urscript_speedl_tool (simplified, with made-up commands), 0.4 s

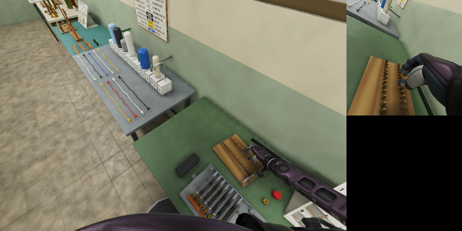R 379 680 250, -13 97 20, -7 -21 98, 16, tips 12 25 105, 20 53 105, 5 54 105, -9 34 55, -18 32 50. Base. Camera 794, 0 80 59, 100 0 0

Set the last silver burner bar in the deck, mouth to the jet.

speedl(in_tool([-0.096, -0.121, -0.010, 0.31, -0.41, -0.77]), a=5)
rq_move(206)
set_thumb([0.000, 0.000, 0.000])
set_index([0.000, 0.000, 0.000])
set_middle([0.000, 0.000, 0.000])
set_ring([0.000, 0.000, 0.000])
set_little([0.000, 0.000, 0.000])
set_base([0.000, 0.000, 0.000])
